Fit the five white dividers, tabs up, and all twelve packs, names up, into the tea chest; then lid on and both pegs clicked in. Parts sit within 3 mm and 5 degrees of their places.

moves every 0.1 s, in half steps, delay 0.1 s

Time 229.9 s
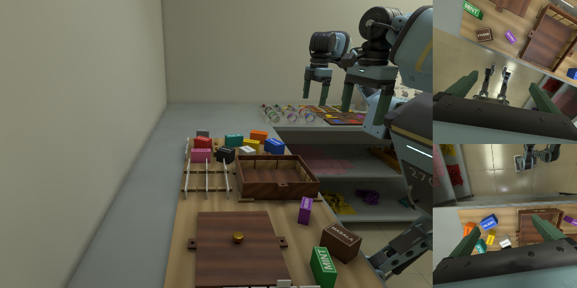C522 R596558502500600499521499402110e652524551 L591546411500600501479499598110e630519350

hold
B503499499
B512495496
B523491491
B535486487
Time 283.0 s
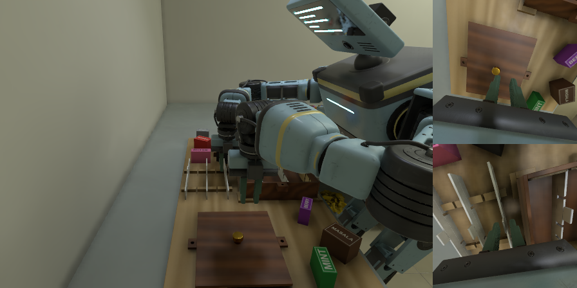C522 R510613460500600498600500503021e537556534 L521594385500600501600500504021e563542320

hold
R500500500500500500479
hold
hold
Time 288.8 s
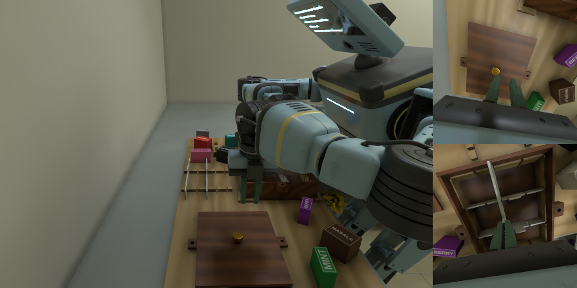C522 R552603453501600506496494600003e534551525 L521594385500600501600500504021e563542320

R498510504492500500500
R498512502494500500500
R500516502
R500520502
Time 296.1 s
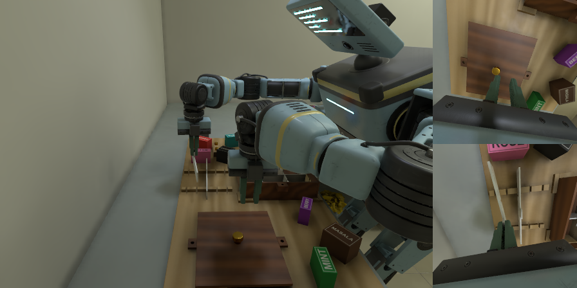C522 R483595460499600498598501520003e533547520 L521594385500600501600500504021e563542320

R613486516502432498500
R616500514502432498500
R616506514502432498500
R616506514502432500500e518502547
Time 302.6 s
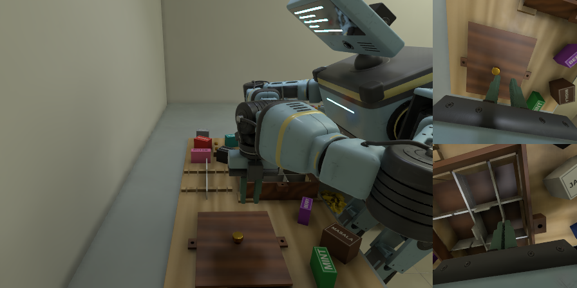C522 R551612469501600500496500600008e543559546 L521594385500600501600500504021e563542320

hold
R500496500
R500488500 L498500506
R500476500 L493502516
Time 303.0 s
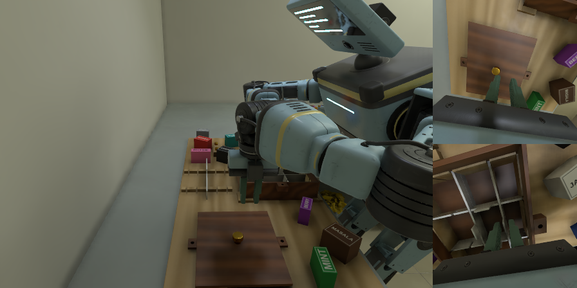C522 R551612469501600500496501600018e543559546 L521594385500600501600500504021e563542320

R498458502500502500500 L485504539
R494446508500504500540 L476508563
R481458529500514500540 L467512589e439498574
R468478555500528500540 L460514605e435498592
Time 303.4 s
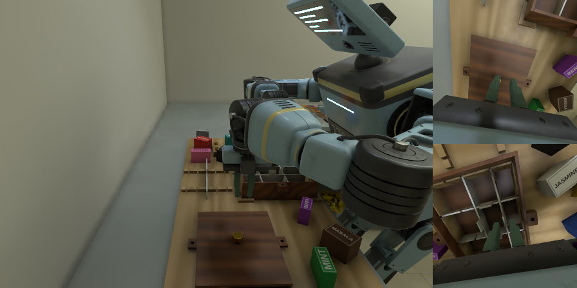C522 R550603470501600499499501600028e543555547 L517595395500600501600500504021e557542326

R453494582500542498540 L458514612e438502600
R442500602500552500540 L456514614e446506604
R444506612500558500528 L458518612e454508608
R446506616500560500500 L458514612
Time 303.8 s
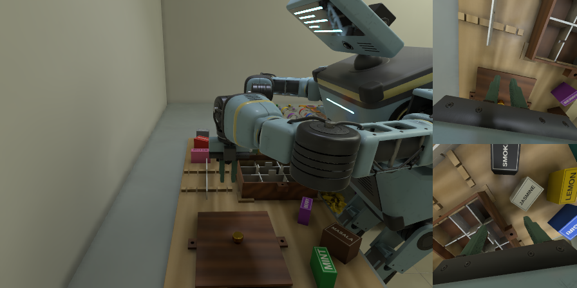C522 R539602489501600499531501595085e553552562 L507598419500600501600500504021e544543347

R452506616500560500500 L458516612
R456506616502560502500 L456516612
R462504615502558502500 L458514608
R466506615500558500500e567488539 L460516603
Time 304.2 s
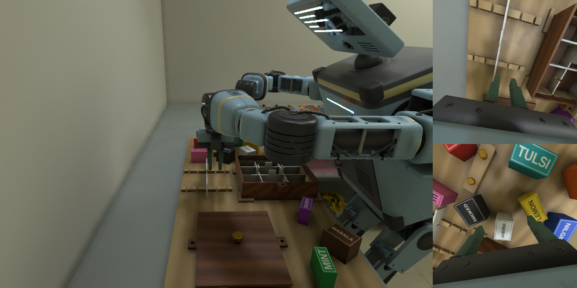C522 R529603514500600499570500572092e571551577 L498602443500600501600500504021e537545373

R472506613500558500500e559486530 L467514585
R478504607502556500500 L476512563
R485504585502544502500 L485508533
R492504560500530502500 L491504514
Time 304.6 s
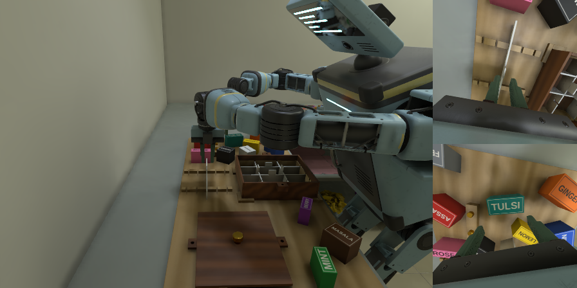C522 R523604537500600499593500537092e584549584 L492605459500600501600500504021e538548396

R495502530500516500500
R498502510
hold
R500500500
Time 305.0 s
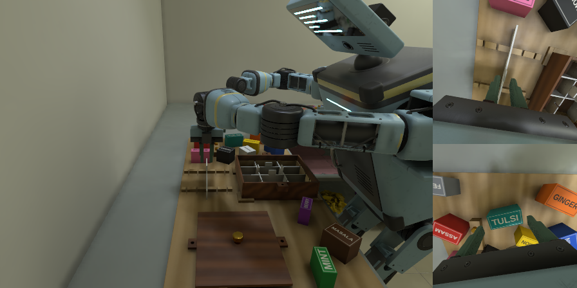C522 R522605543500600499596500527092e587549585 L491605460500600501600500504021e539548399

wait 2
L500502498
L500506498
L500514498
L502520498
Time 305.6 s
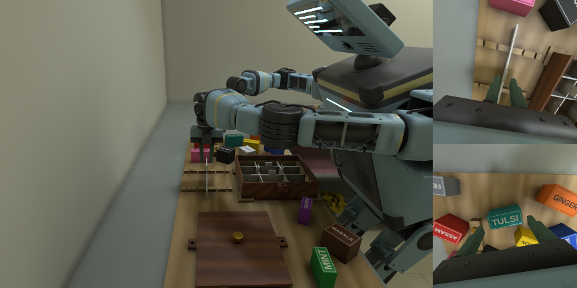C522 R522604543500600499596500528092e587549585 L491605460500600501600500504021e539548399

L500526498e500506500
L500528500
L500526500
L500524500
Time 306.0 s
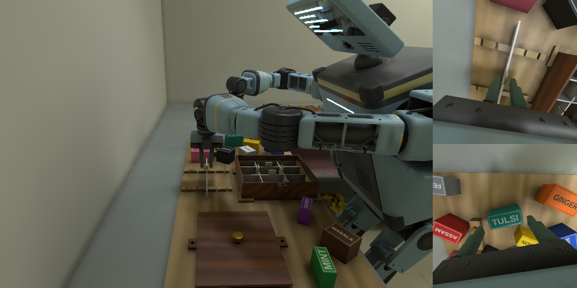C522 R522604543500600499596500528092e587549585 L491610459500600501600500504021e539550399

L500516500
L500508500
L500502500
L500500500500500500479
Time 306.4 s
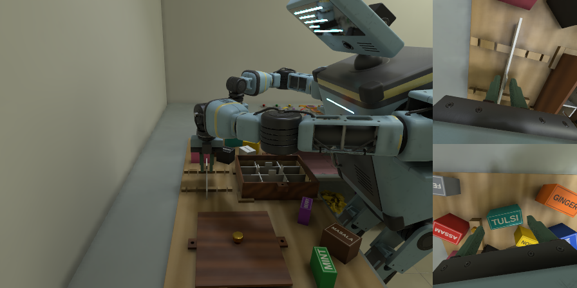C522 R522604543500600499596500528092e587549585 L491614459500600501600500504021e539552399

hold
hold
hold
hold
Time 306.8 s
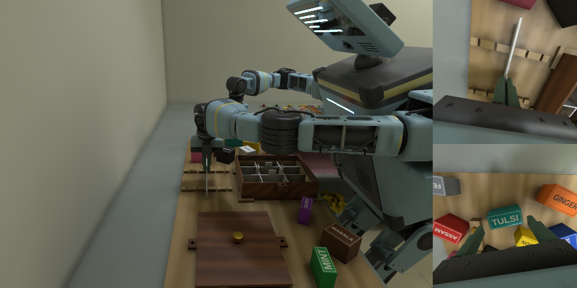C522 R522604543500600499596500528092e587549585 L491614459500600501600500504003e539552399

hold
L500488500
L500472500
L504450498500496500500
L512432496500492500500
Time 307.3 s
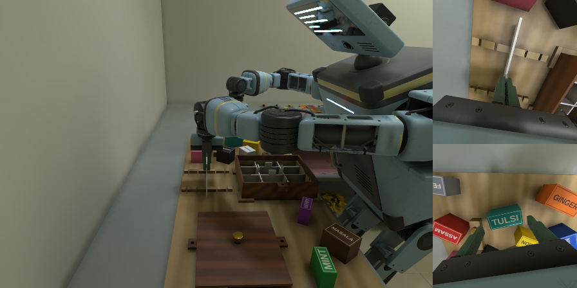C522 R522604543500600499596500528092e587549585 L491611460500600501600500504003e539551399

L530422491500478500500
L552424488500460500500e494452450
L571442483500446500500
L583464479500438498500
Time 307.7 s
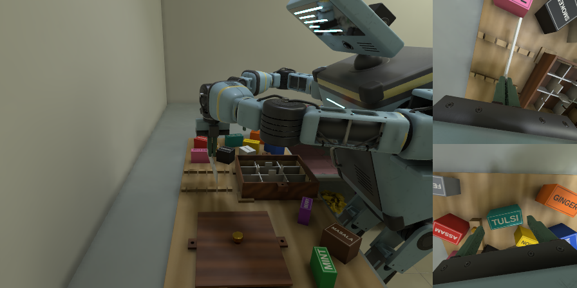C522 R522604543500600499596500528092e587549585 L498596458499600501598501521003e537542392

L589486477500434498500
L591498477500432498500
L591504477500430500500e502492456
L589506477500430500500e501492464
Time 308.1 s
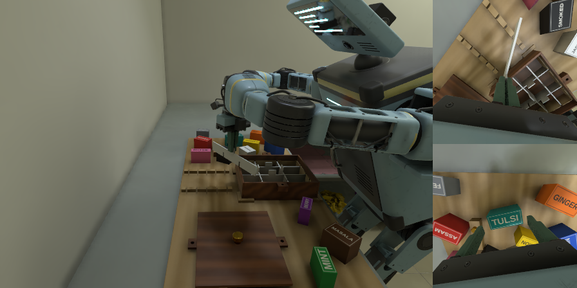C522 R522604543500600499596500528092e587549585 L516591454498600501578501563003e537539379

L589506477500432498500e503490466
L591506477502432498500
L589502479502434500500
L583506479502436500500
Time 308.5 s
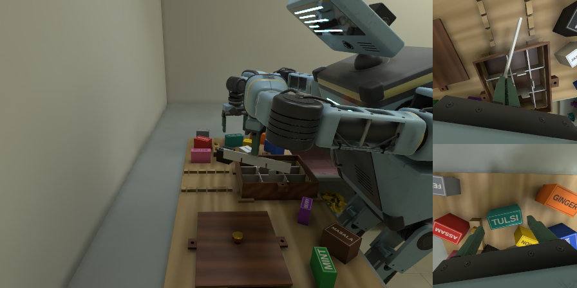C522 R522604543500600499596501528092e588549585 L535592449498600501537500593003e538537372

L567504482500448500500
L548504488500462498500
L528504493500478498500
L510502498500490500500
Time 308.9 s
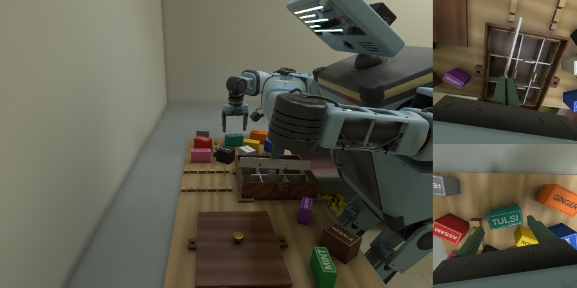C522 R522604543500600499596500528092e587549585 L550593445498600500500500600003e538536370

L502502500
hold
hold
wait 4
L500504500500500500505
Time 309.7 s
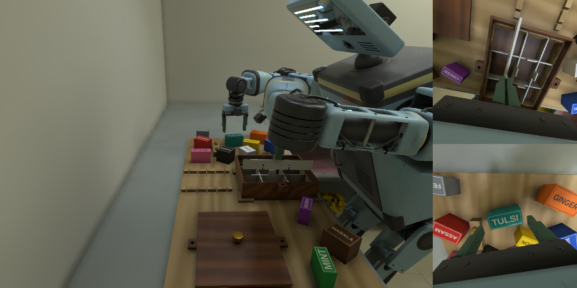C522 R522604543500600499596500528092e587549585 L551593445498600500495500600003e538536370

L498510498
L498512498
L500512500
L502512500
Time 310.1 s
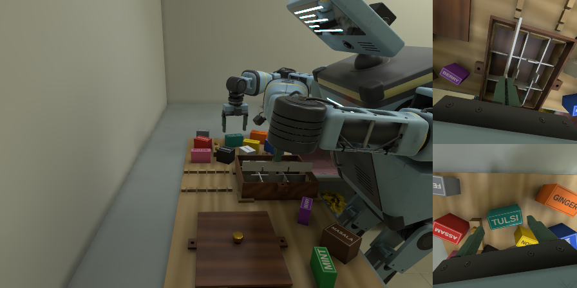C522 R522604543500600499596500528092e587549585 L551595445497600500495500600003e538537370

L502512500
L502508500
L502502500502500500500
L502504500506502500500
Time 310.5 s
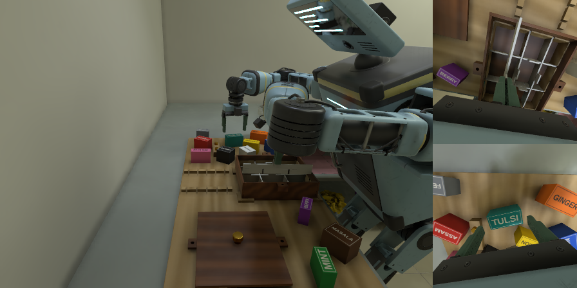C522 R522604543500600499596500528092e587549585 L551597445498600500495500600003e538539370

L500510498510500500500
L500518498510500498500
L498522498510500494500
L498522498508500496500
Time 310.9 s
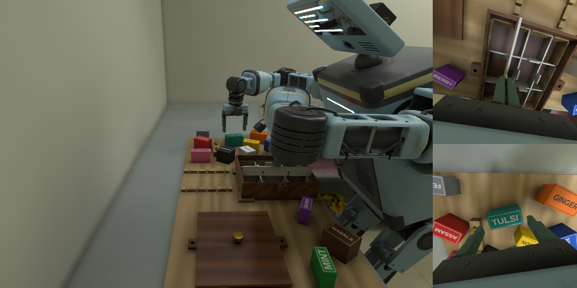C522 R522604543500600499596500528092e587549585 L551600445498600507496493600003e538541366

L498518500
L500510498500500500500
L500504498
L500504496
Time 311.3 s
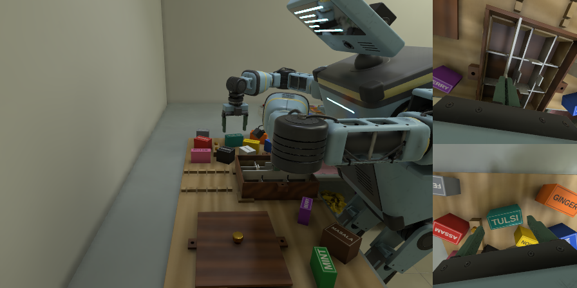C522 R522604543500600499596500528092e587549585 L551603444500600509495491599003e538545364

L500502496
L500500496
L500500496e500492498
L500500498496500500500
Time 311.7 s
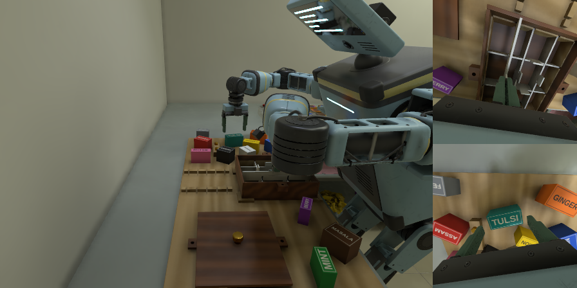C522 R522604543500600499596500528092e587549585 L551603444500600510496490599003e539545363

L500502502490500500500
L500502504488500500500
L500506506490500500500
L500510504492500500500
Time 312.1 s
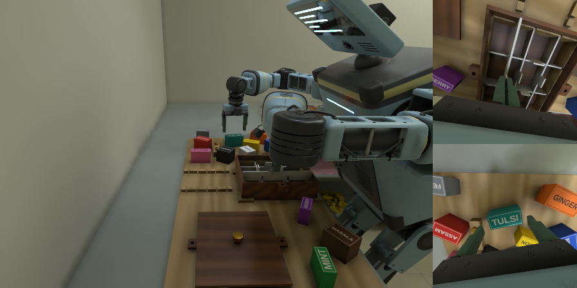C522 R522604543500600499596500528092e587549585 L551603444500600504496496600003e538543366

L500514502
L500516502498500500500
L500518502
L500518500
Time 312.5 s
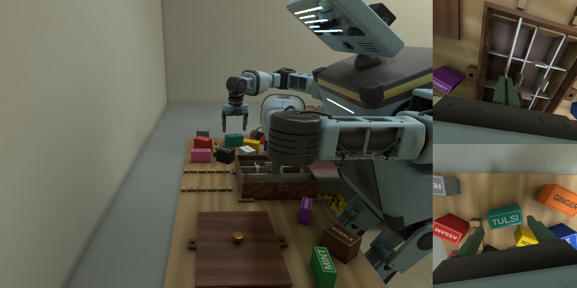C522 R522604543500600499596500528092e587549585 L551607445500600501496499600003e537544369

L500516500
L500510500
hold
hold
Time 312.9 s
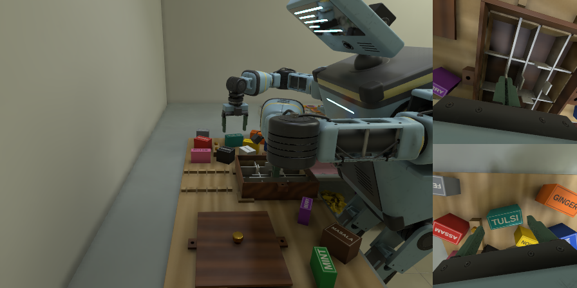C522 R522604543500600499596500528092e587549585 L551610445500600501496499600003e537546370

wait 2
L500506500
L500514500
L500516500
L500512500
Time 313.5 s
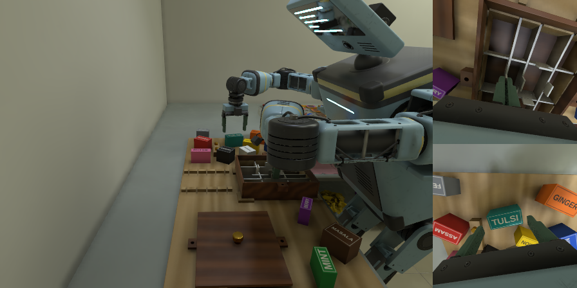C522 R522604543500600499596500528092e587549585 L551611445500600501496499600003e537547370

hold
L500502500
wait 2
L500502500500500500515
hold
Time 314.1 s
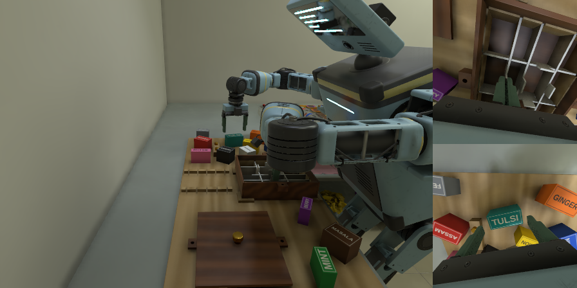C522 R522604543500600499596500528092e587549585 L551612445500600501496499600003e537548370

hold
hold
R500502500 L500496500
R500506500500502500500 L500492500
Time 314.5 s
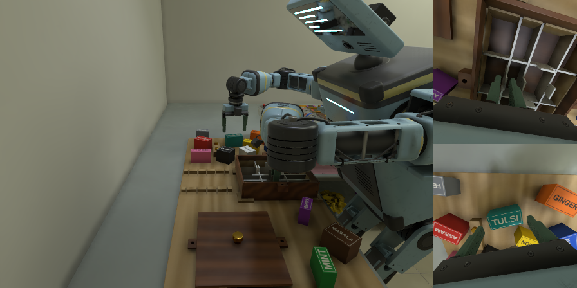C522 R522604543500600499596500528092e587549585 L551613445500600501496499600018e537548370

R500514500 L498480500
R502524500 L498468500
R502530500498500500500 L500460500
R500532500 L502460500
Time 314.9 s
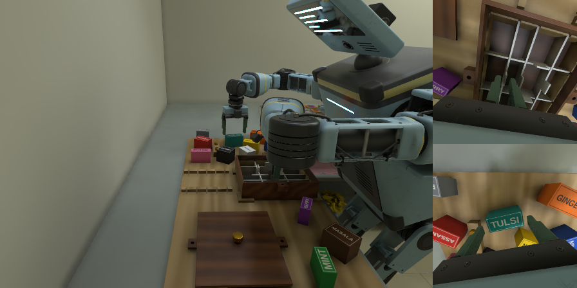C522 R522608543500600499596500527092e587550585 L551607445500600501496499600018e537546370

R500528500500500500497 L502466500
R500518500 L500476500
R500508500 L500486500
R500502500500500500497
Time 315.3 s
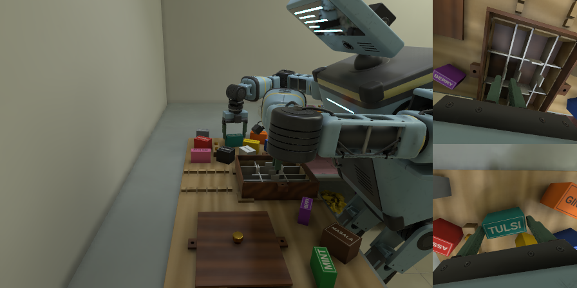C522 R522613543500600498596500527089e587551585 L551601445500600501496499600018e537542369

hold
R500500500500500500497
hold
R498500500500500500497
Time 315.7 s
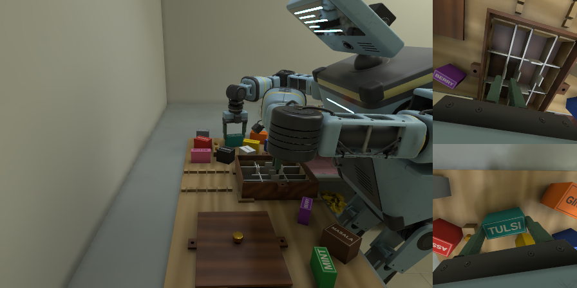C522 R522613543500600498596500527083e587551585 L551601445500600501496499600018e537542369

hold
R500500500500500500497
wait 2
R500488500500500500497 L496488492500498500522e502486492
R500470498 L491474478500492500500
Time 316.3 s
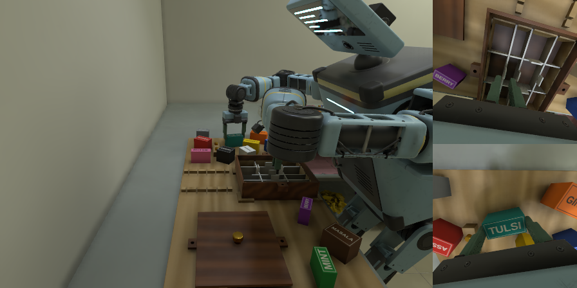C522 R522613543500600498596500527081e587551585 L551601445500600501496499600018e537542369

R502446488 L478458449500478500500
R507428472500502500500 L467452419500466500500
R516418443500506500500 L458464390500456500500
R525422415500510500500 L459486376500448500500
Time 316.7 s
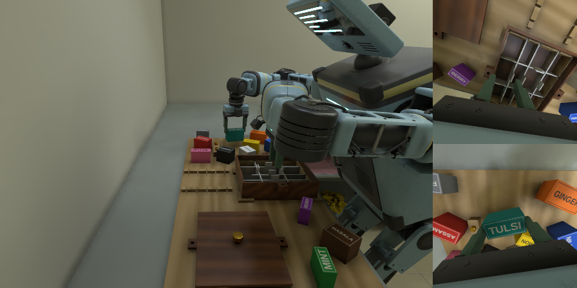C522 R523603541500600498596501526080e587549585 L547593435500600501481499598040e540537358

R532444395500510500500e451484478 L461498370500446500500e561498378
R538468383500512500500 L465502373500446500500
R545490382500512498500 L469504373498446500500
R547502380500512498500 L475506371498446498500
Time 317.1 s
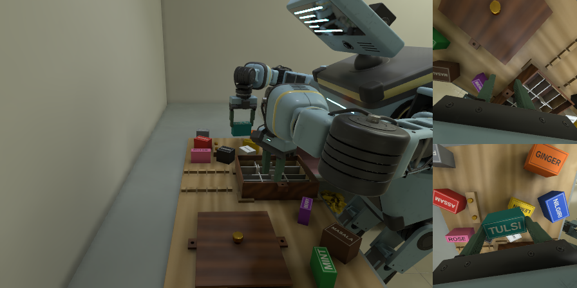C522 R530590520499600499598501519080e577546581 L538591408499600501445499583040e553537332

R549504380500512500500e416498441 L481504371500446500500
R553504380500512500500e414496433 L485504373500446500500
R556504384498512500500e417496423 L491504374498446500500
R554506394498512498500e423498417 L497504374498446500500
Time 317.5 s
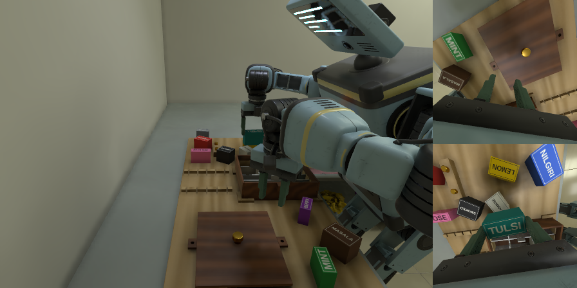C522 R541591494500600500599500510080e559546568 L534592380500600501416499555040e572540313

R543506420498510498500 L503504376500448500500
R528506445500506500500 L506504384500452500500
R515506473 L507504410498462500500
R504504490 L506502440498474500500
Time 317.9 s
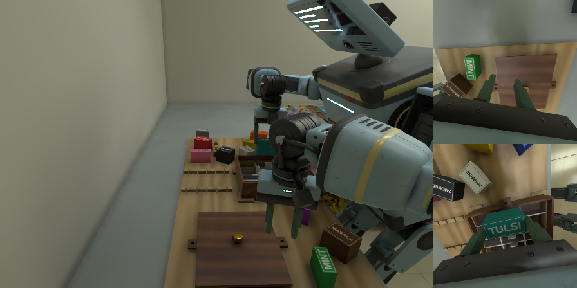C522 R550592476500600499600500504080e546546553 L534593353500600501402500519040e591542302

R500502500 L503502470498486500500
L500502490
hold
L500502500500500500500
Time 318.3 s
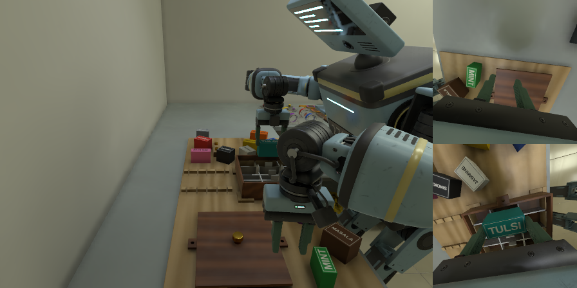C522 R551593475500600499600500504080e545546552 L535594345500600500400500507040e597543300

hold
hold
hold
R500502500
R500506500
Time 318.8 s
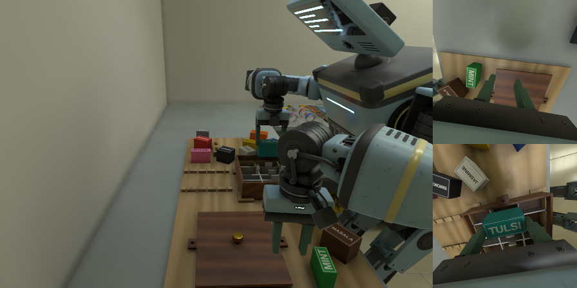C522 R551593475500600499600500504080e545546552 L535594345500600500400500506040e597543300

R500512500
R500520500
R500528500
R500536500
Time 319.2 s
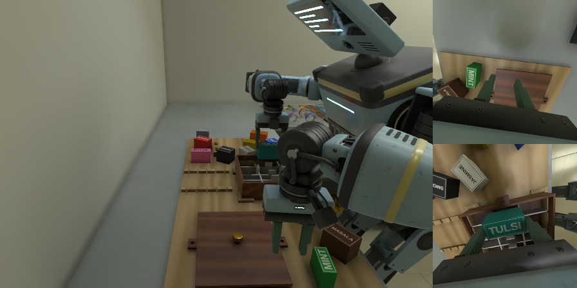C522 R551596475500600499600500504080e545548552 L535594345500600500400500507040e597543300

R500540502
R500542502
R500542500
R500538500
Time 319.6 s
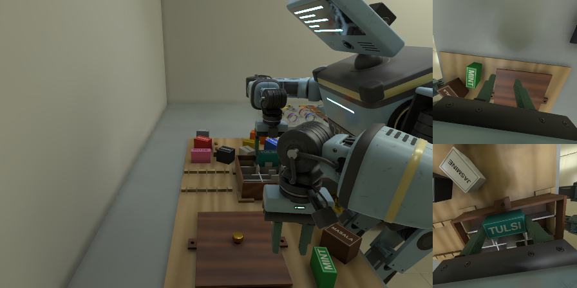C522 R551604475500600499600500504080e546553552 L535594345500600500400500507040e597543300

R500532500
R500524500
R500514500
R500506500
